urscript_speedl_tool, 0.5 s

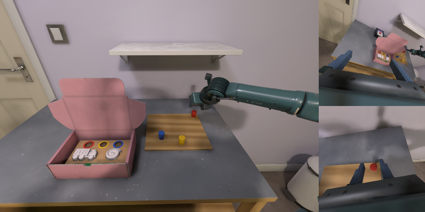R 177 335 571, -10 71 69, 99 -1 15, 42. L -456 78 76, 10 53 84, 97 -24 3, 110. Base. Head -21 31. Camera 417, 0 51 86, 100 0 0

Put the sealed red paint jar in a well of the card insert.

speedl(in_tool([-0.034, -0.001, 0.046, 0.00, 0.00, 0.00]), a=5) # right
rq_move(157) # right
speedl(in_tool([0.000, 0.000, 0.000, 0.00, 0.00, 0.00]), a=5) # left
rq_move(0) # left
set_base([0.000, 0.000, 0.000])
set_head([0.00, 0.00])
